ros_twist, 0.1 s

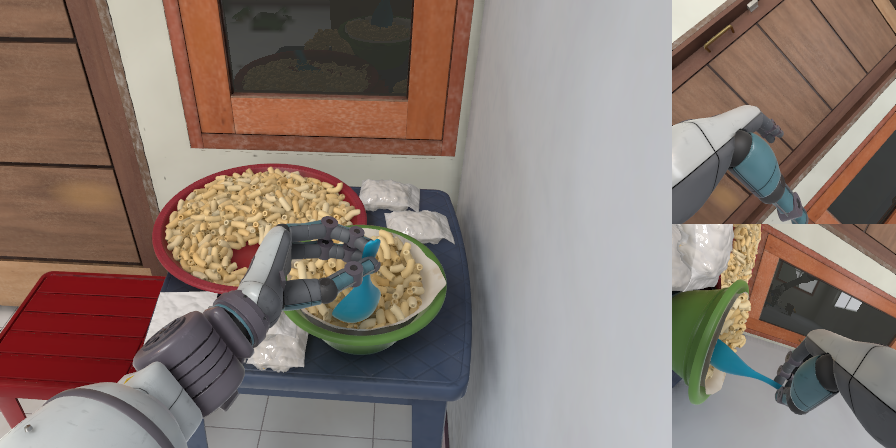R 396 -774 875, 39 -92 -11, 90 35 25, 0, tips 21 46 153, 33 67 154, 10 65 154. L 637 103 896, 51 -86 -2, -83 -48 -28, 119, tips 21 14 152, 30 -130 154, 6 -130 154. Camera -153 -801 1351, 79 8 -61, 9 -100 -2

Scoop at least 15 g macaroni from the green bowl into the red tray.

right_twist: {linear: {x: -0.040, y: -0.022, z: -0.080}, angular: {x: 0.41, y: -0.58, z: -0.08}}
right_gripper: {position: 0.000}
right_thumb: {thumb_x: 0.000, thumb_y: 0.000, thumb_z: 0.000}
right_index: {index_x: 0.000, index_y: 0.000, index_z: 0.000}
right_middle: {middle_x: 0.000, middle_y: 0.000, middle_z: 0.000}
left_twist: {linear: {x: 0.000, y: -0.001, z: 0.000}, angular: {x: 0.00, y: 0.00, z: 0.00}}
left_gripper: {position: 0.119}
left_thumb: {thumb_x: 0.000, thumb_y: 0.000, thumb_z: 0.000}
left_index: {index_x: 0.000, index_y: 0.000, index_z: 0.000}
left_middle: {middle_x: 0.000, middle_y: 0.000, middle_z: 0.000}
